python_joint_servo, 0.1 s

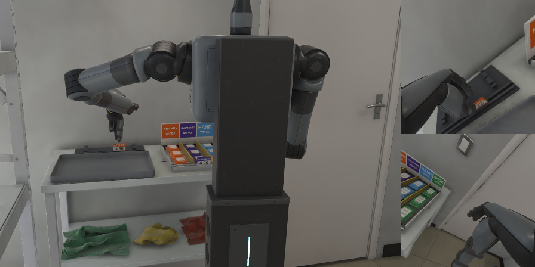R joints 9 -3 14 143 3 -115 -10, 424 -315 252, 0 0 -100, 100 0 0, 96, tips 17 -13 122, 29 106 123, 6 107 125, -18 107 121. L joints 24 73 -45 96 44 -42 49, 609 422 84, 0 0 -100, -99 -14 0, 17, tips 17 -30 123, 25 -64 125, 6 -63 125, -13 -40 66. Torso joints 758. Base. Camera -1057 233 511, 97 -10 -24, -10 -99 2
right.servo_j([0.156, -0.049, 0.243, 2.501, 0.054, -2.002, -0.176])
right.gripper.move(0.096)
right.move_thumb(0.017, -0.013, 0.122)
right.move_index(0.029, 0.106, 0.123)
right.move_middle(0.006, 0.107, 0.125)
right.move_ring(-0.018, 0.107, 0.121)
left.servo_j([0.412, 1.273, -0.780, 1.667, 0.763, -0.741, 0.863])
left.gripper.move(0.017)
left.move_thumb(0.017, -0.030, 0.123)
left.move_index(0.025, -0.064, 0.125)
left.move_middle(0.006, -0.063, 0.125)
left.move_ring(-0.013, -0.040, 0.066)
torso.move(0.758)
base.move(0.000, 0.000, 0.000)

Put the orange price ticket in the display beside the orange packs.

left.servo_j([0.410, 1.257, -0.785, 1.651, 0.750, -0.733, 0.863])
left.gripper.move(0.018)
left.move_middle(0.006, -0.064, 0.124)
